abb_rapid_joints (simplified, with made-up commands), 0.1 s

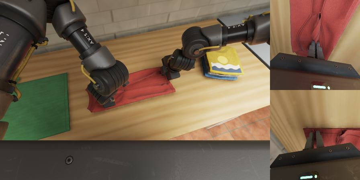R joints 92 27 -117 112 -54 -30 62, 544 -157 21, 41 12 -90, -86 -27 -43, 10. L joints 103 -6 -131 133 -70 -29 -26, 395 126 28, 36 11 -92, -88 -27 -38, 4. Torso joints 698. Base. Head 0 60. Camera 116 -1 577, 50 0 -87, 0 -100 0
T_ROB_R: MoveAbsJ [92.5,26.8,-116.5,111.7,-53.9,-30.0,62.0], v10, fine, tool0;
T_ROB_R: g_MoveTo 9.9;
T_ROB_L: MoveAbsJ [102.7,-6.1,-131.1,133.3,-69.6,-28.6,-26.4], v10, fine, tool0;
T_ROB_L: g_MoveTo 3.5;
Set_torso [698.2];
Set_base [0.0,0.0,0.0];
Set_head [0.0,60.3];

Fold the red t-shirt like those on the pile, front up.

T_ROB_R: MoveAbsJ [93.5,25.3,-115.9,108.8,-56.7,-22.9,62.5], v150, fine, tool0;
T_ROB_R: g_MoveTo 15.1;
T_ROB_L: MoveAbsJ [102.8,-1.9,-129.2,132.2,-66.7,-25.3,-33.1], v200, fine, tool0;
T_ROB_L: g_MoveTo 14.7;
Set_head [-0.2,60.2];
